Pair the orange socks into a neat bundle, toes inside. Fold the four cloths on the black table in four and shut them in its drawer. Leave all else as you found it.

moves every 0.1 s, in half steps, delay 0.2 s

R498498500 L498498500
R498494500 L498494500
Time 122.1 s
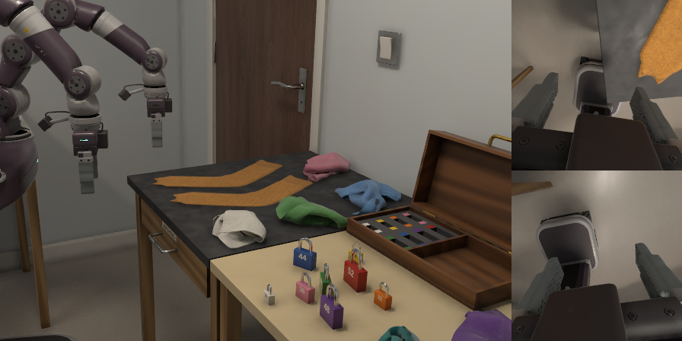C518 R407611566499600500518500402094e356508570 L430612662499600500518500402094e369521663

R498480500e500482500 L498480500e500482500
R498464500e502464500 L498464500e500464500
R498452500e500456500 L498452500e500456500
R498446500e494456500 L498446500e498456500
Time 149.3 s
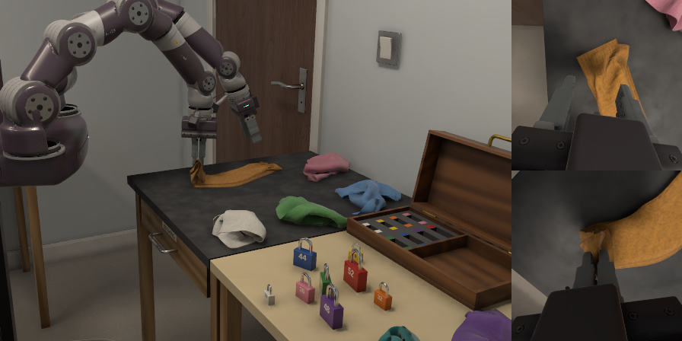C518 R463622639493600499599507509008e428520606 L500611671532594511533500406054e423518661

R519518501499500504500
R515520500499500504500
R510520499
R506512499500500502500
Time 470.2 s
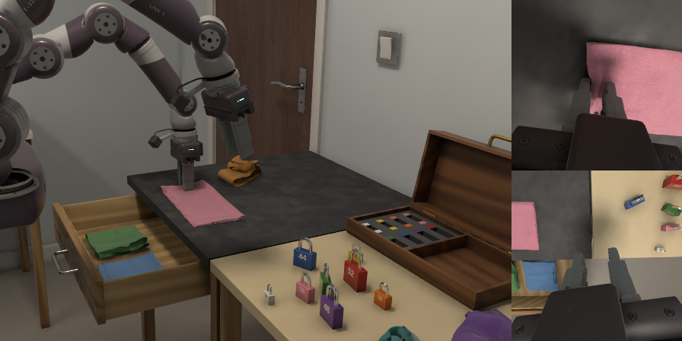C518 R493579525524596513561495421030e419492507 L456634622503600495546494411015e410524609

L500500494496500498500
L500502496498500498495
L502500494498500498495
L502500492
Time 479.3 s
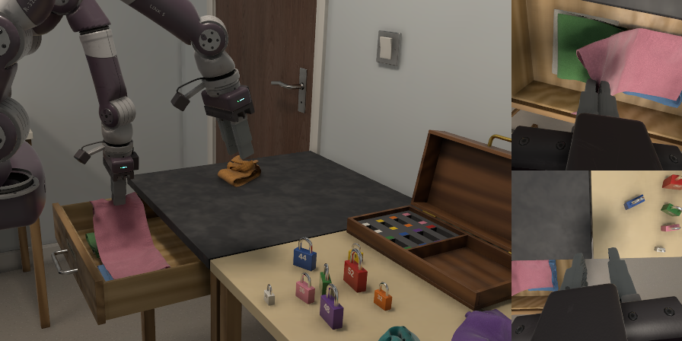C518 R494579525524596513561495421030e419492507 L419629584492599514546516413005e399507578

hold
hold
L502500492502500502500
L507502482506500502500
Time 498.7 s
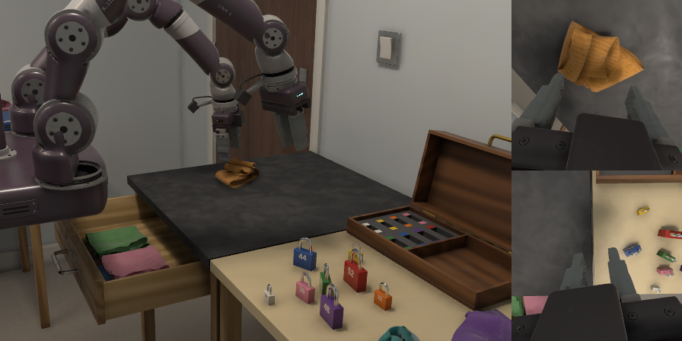C518 R521579540524596513561495421030e446492521 L487616641508598517467519407080e432516616

L500498500
hold
L498500500
L498514500500502500500
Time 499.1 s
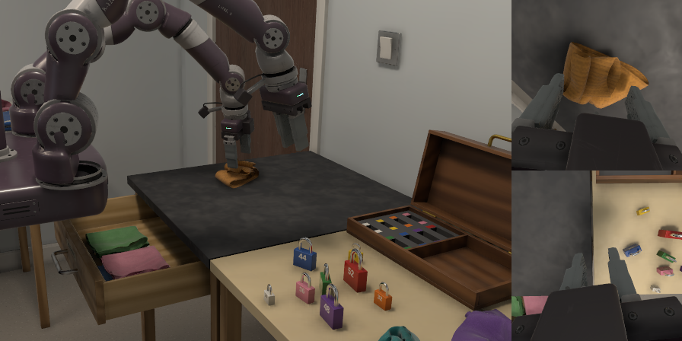C518 R521579540524596513561495421030e446492521 L490618641508598519463521409080e433517615

L498530500
L498534500498502500500
L498528500498504500500
L496522500
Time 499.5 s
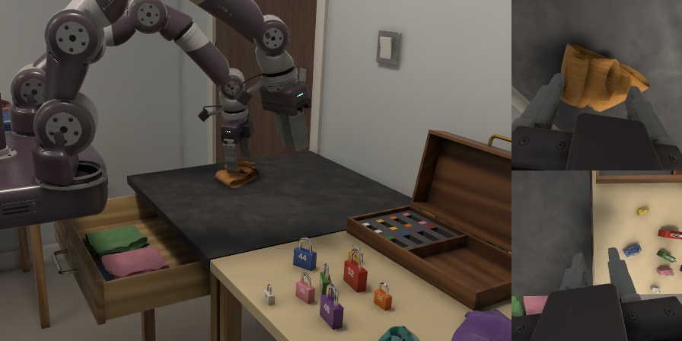C518 R521579540524596513561495421030e446492521 L490622641508598519462521410080e435519616

L496514498500504500491
L496506498
L496502496502500498490
L496500496504500496490
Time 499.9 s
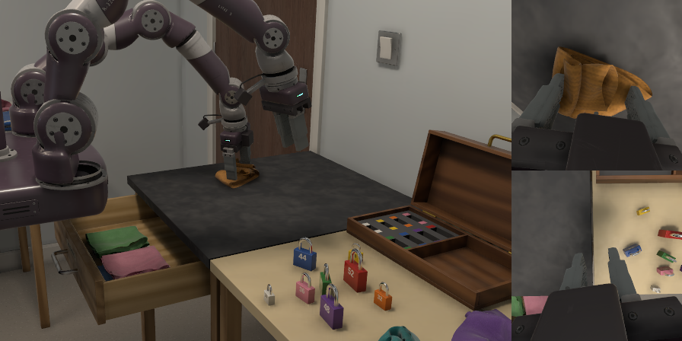C518 R521579540524596513561495421030e446492521 L490627641508598518460520411079e436522617

L494498494506500496490
L494498492506500498493
L495500490504500498490
L493500488504500498500
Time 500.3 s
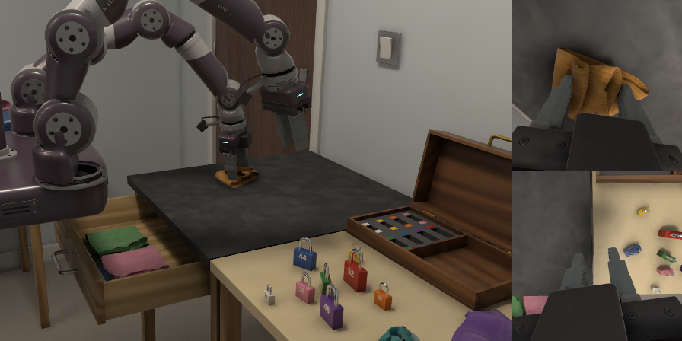C518 R521579540524596513561495421030e446492521 L490627640510597521460523411059e436522615

L493498488504500498497
hold
hold
hold
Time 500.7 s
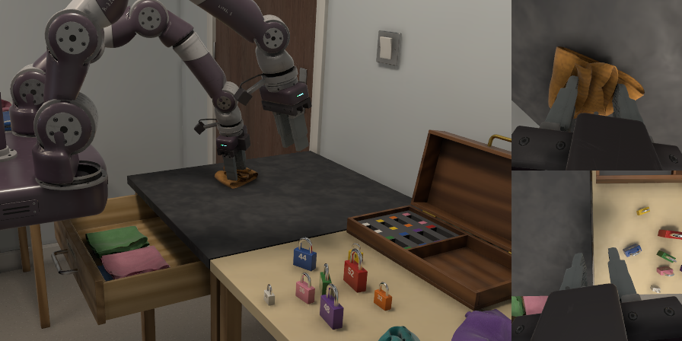C518 R521579540524596513561495421030e446492521 L489627637511596524460527412046e435520613

hold
hold
L498498500500500500503
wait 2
L498500500500500498497
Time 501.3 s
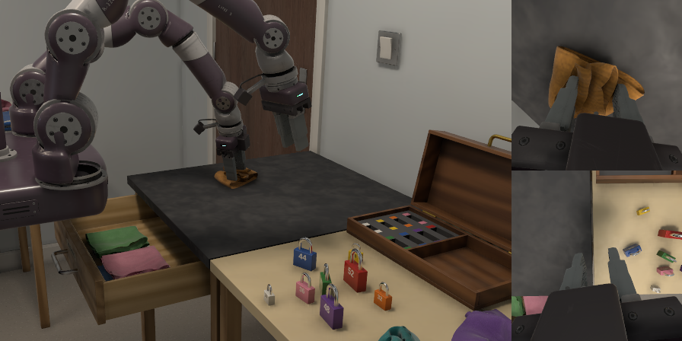C518 R521579540524596513561495421030e446492521 L489627637511596524460527412046e435520613

hold
hold
hold
hold
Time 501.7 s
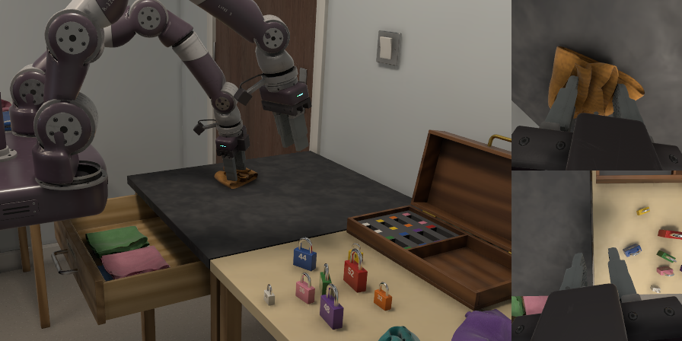C518 R521579540524596513561495421030e446492521 L489628637512596524460527412047e435520613

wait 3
L496498496504500500494
L494500492506500498490
L494500492508500496490
L494500492508500496490
L494500492506500496490
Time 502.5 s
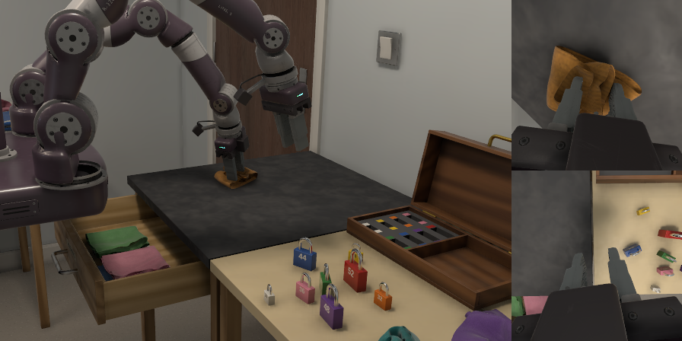C518 R521579540524596513561495421030e446492521 L488628636512595528461530413033e435520611

L494500492506500496500
hold
hold
hold
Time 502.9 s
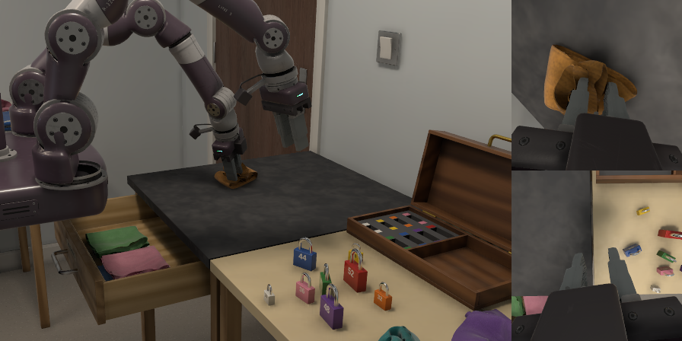C518 R521579540524596513561495421030e446492521 L487628634515593533461536415023e435520608

hold
hold
L496500502
hold
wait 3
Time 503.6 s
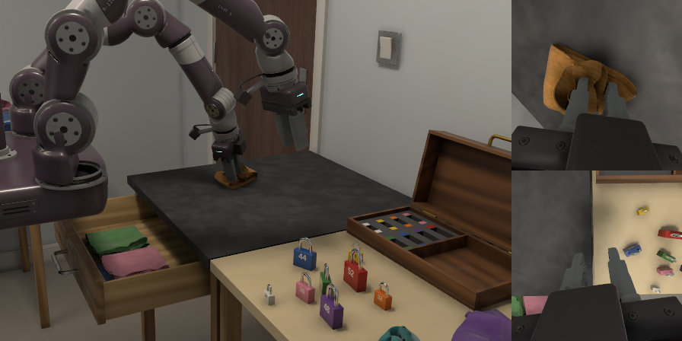C518 R521579540524596513561495421030e446492521 L487628634515593532461536415023e435520609

L498478500496500502503
L498458502492500504505
L496452502490500505500
L496456502490500503500
L498474500494500502500
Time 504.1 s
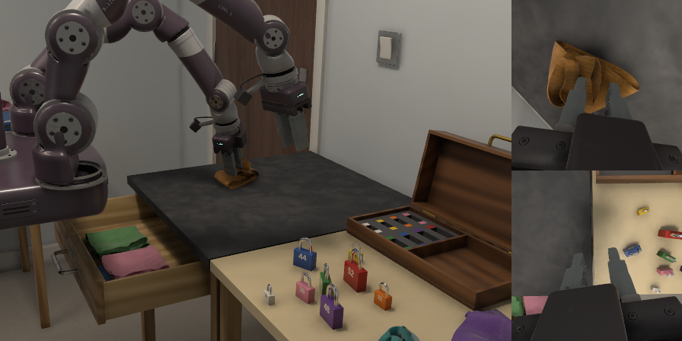C518 R521579540524596513561495421030e446492521 L487622635513595529461532414028e433517609

L498490500
hold
hold
hold
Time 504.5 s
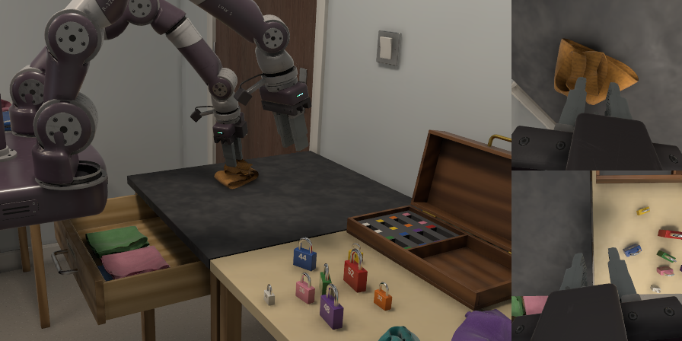C518 R521579540524596513561495421030e446492521 L487618635512596525460528413028e431514610

L498498500
hold
L501496510498500502522
L507494526496500502500
L508494536496500502532
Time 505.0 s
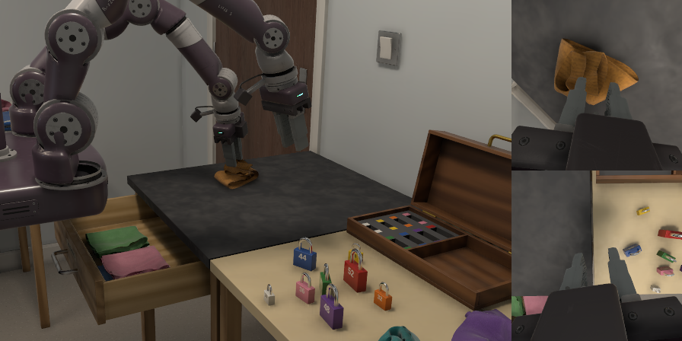C518 R521579540524596513561495421030e446492521 L487618635512596525460528413028e431514610

L508496536494500502500
L506496528494500502521
L505496520496500502500
L501502514496500502500
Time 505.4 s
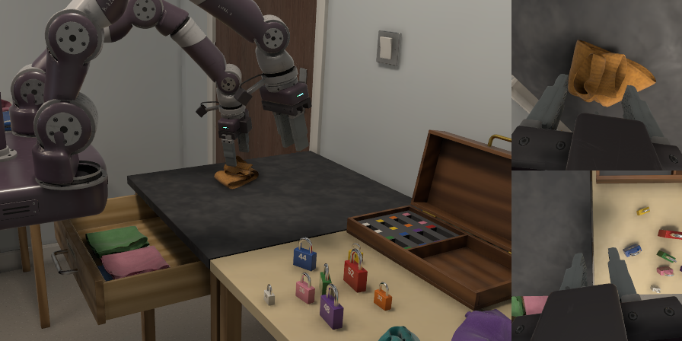C518 R521579540524596513561495421030e446492521 L490617642510597521460523411085e432516615

L502514506494500504500
L500528504492500504500
L500538504492500502500
L498538502492500504500
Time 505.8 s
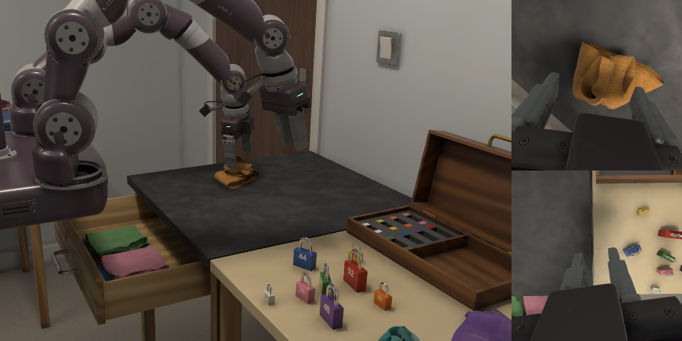C518 R521579540524596513561495421030e446492521 L491620645507598516459517410092e434520619

L498530500492500504500
L498520498496500502494
L496508496500500498500
L496498496504500496492
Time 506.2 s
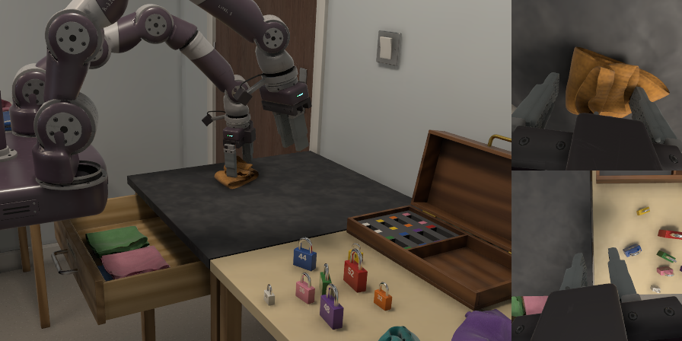C518 R521579540524596513561495421030e446492521 L491627645505599511459512410092e436525621

L494496494506500496500
L493496490506500496490
L495496490506500496490
L495496490510500497493
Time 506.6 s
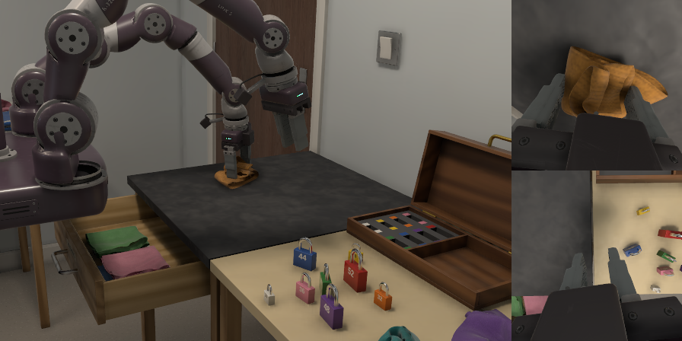C518 R521579540524596513561495421030e446492521 L490627643507599514459516410068e436524619

L492498492514498495500
L494496492518498493490
L493496488521500491490
L495494490514502493500
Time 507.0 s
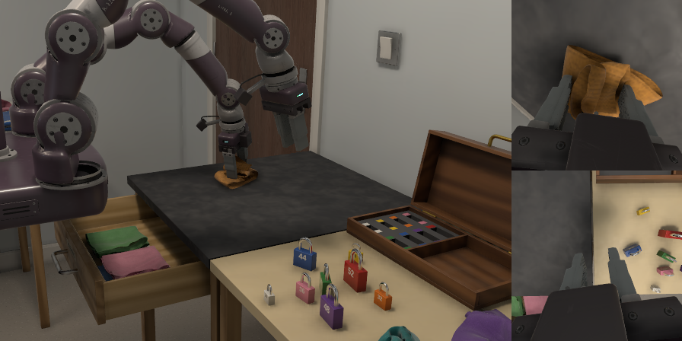C518 R521579540524596513561495421030e446492521 L489627642510597523460525412052e436522616

L496496496506500496500
hold
hold
L498498500500500500503
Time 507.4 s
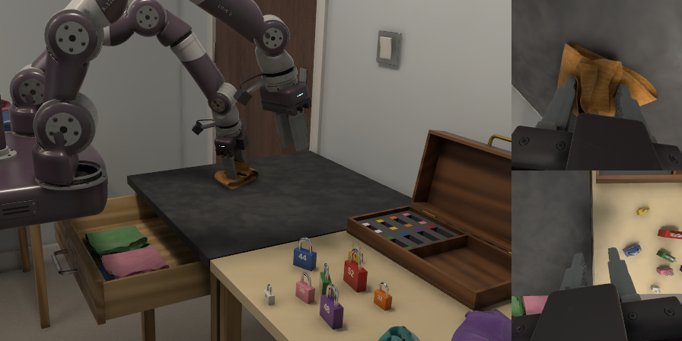C518 R521579540524596513561495421030e446492521 L488627640514594531461534414051e435520612

hold
L498498500500500500497
hold
hold
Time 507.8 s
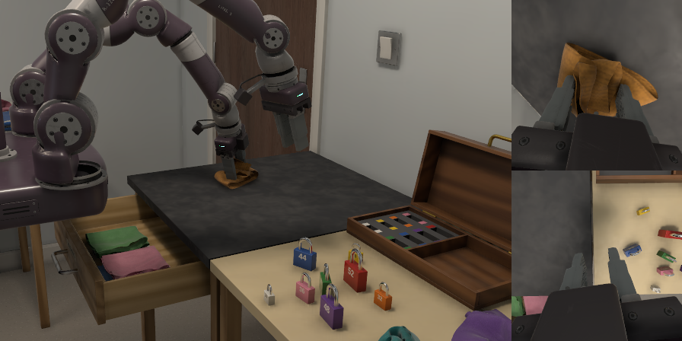C518 R521579540524596513561495421030e446492521 L488627640514594531461534414051e435520612

hold
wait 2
L496500496502500498492
L494500492504500498490
L495500490506500498490
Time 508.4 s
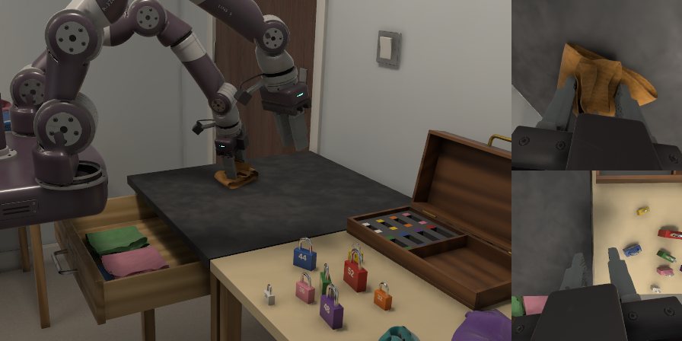C518 R521579540524596513561495421030e446492521 L489627640514594531461534414051e435520612

L492502492504500498490
L492502494498500500493
L494502494492500504490
L494504494488500505500
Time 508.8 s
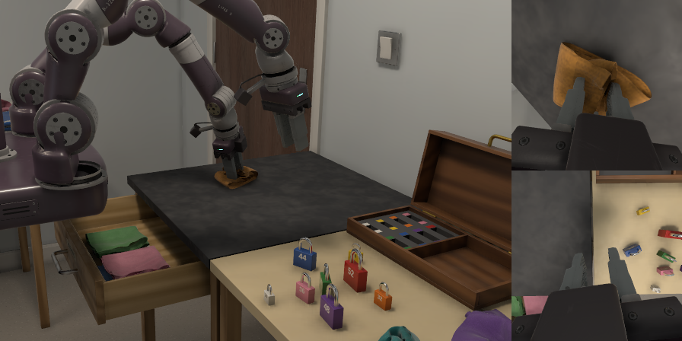C518 R521579540524596513561495421030e446492521 L488627638515593534462537415028e435520610

L494504494488500505500
L494502492486500507500
L493502488482500507500
L493502488480500507500
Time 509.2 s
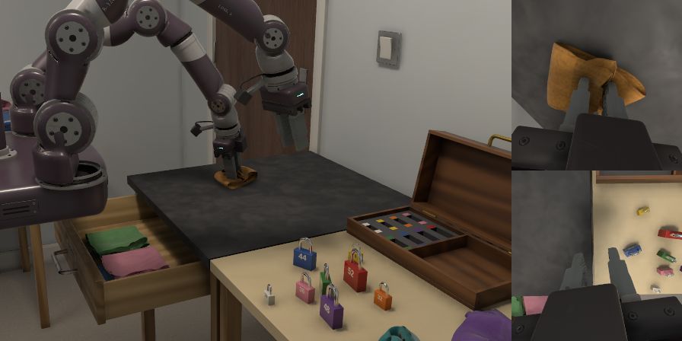C518 R521579540524596513561495421030e446492521 L487628636511596526461528413021e435520612

L493500490482500507504
L494488494
L496474498500500500500
L498454498504500498500
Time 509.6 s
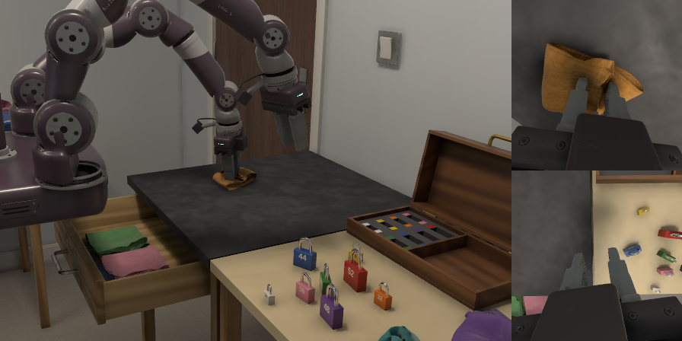C518 R521579540524596513561495421030e446492521 L486628634506599513459514410025e435520615

L498444500504500498500
L498460502504500498500
hold
hold
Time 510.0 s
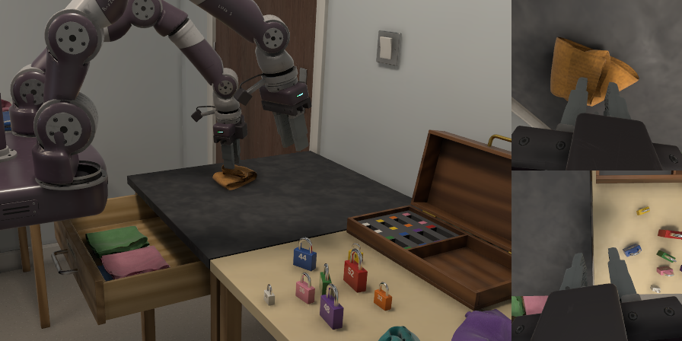C518 R521579540524596513561495421030e446492521 L486619634507599516459517410025e432515613

hold
hold
hold
hold
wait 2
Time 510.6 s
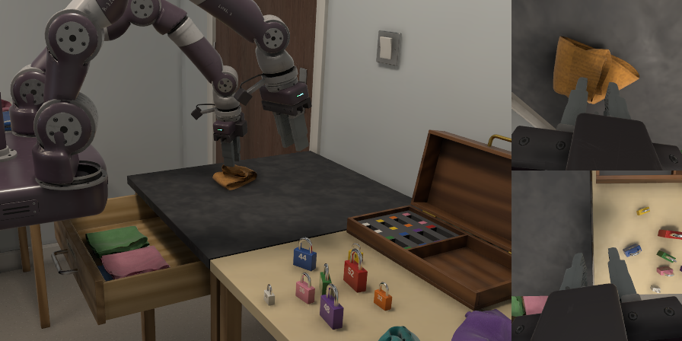C518 R521579540524596513561495421030e446492521 L486618634507598516460518410025e431514613

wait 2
B499500500
B492500500
B480500500
B465500500
B454500500
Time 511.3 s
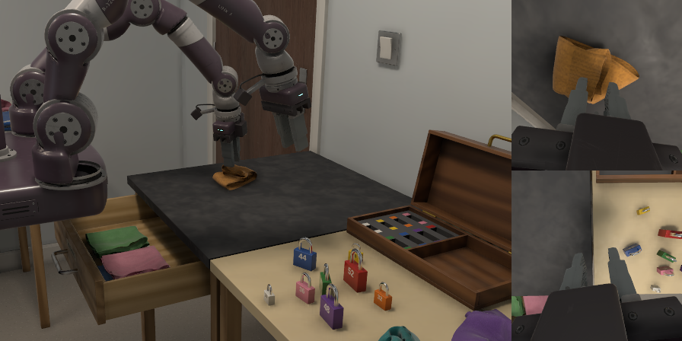C518 R521579540524596513561495421030e445492521 L485619634507598516459518410025e430514612

B445500499
B441500499
B442499500
B446499500
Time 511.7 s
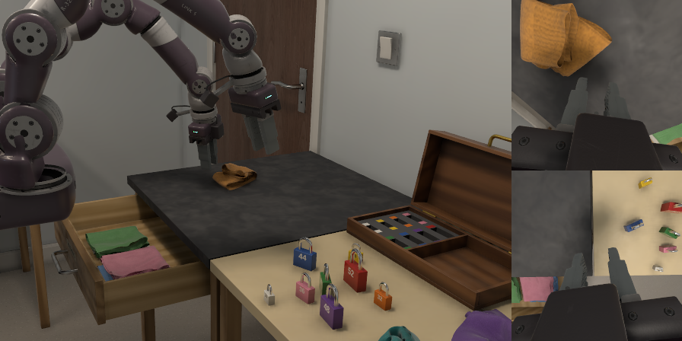C518 R503579531524596513561495421030e428492512 L468618624508598516459518410025e413513603

B454500499
B466500499
B480500500
hold
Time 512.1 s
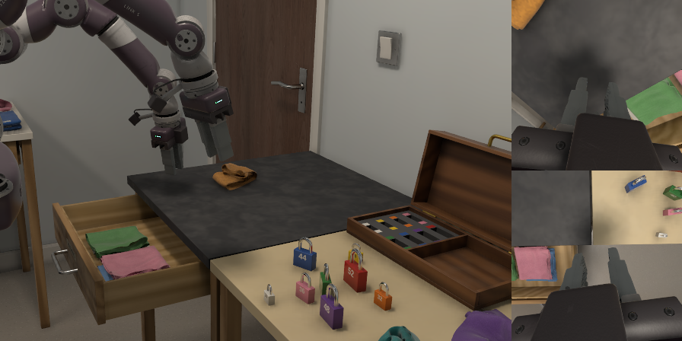C518 R482579519524596513561495421030e408492501 L447618613508598516459518410025e393514592

hold
hold
hold
hold
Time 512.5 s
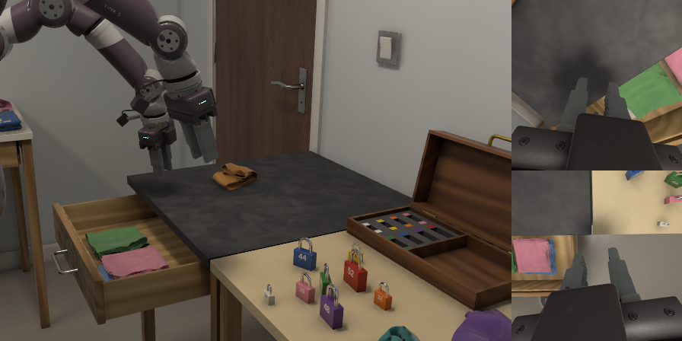C518 R478579517524596513561495421030e403492498 L443618611508598516459518410025e388514590

hold
hold
L500500500
hold
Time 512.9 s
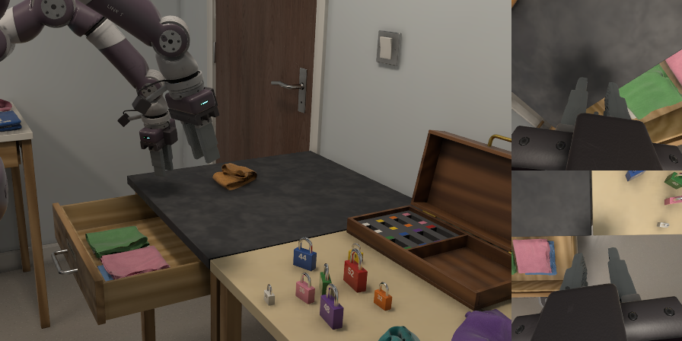C518 R478579517524596513561495421030e403492498 L443618611508598516459518410025e388514590

hold
L471494476496508500503
L448492453490516499500
L439490445490518501500
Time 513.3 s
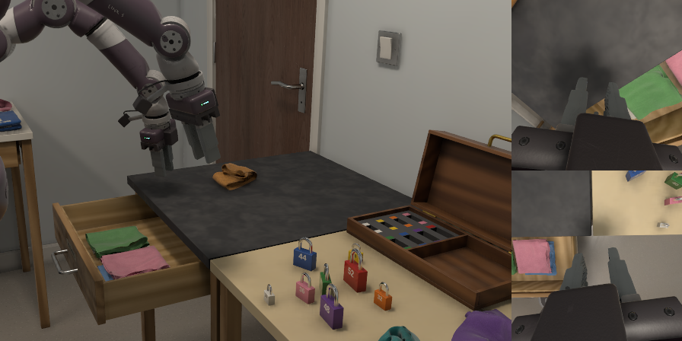C518 R478579517524596513561495421030e403492498 L442618610508598516459517411026e387512589

L439494443490520501500
L443496445488520501500
L443496445488520501503
L445498445488520501500
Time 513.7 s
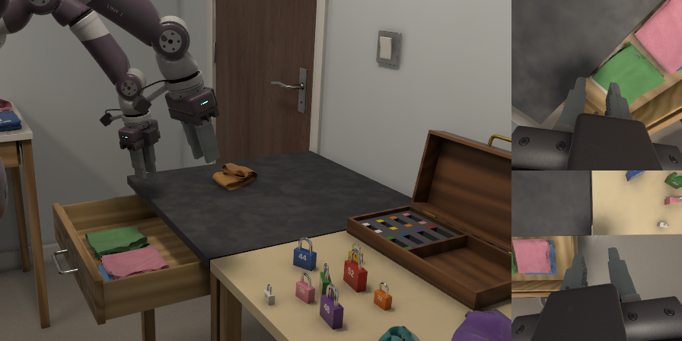C518 R478579517524596513561495421030e403492498 L431617600509599509448512416028e381506586

L445498445488518503500
L447498445488518503500
L447500445488520501500
L449504449494518502500
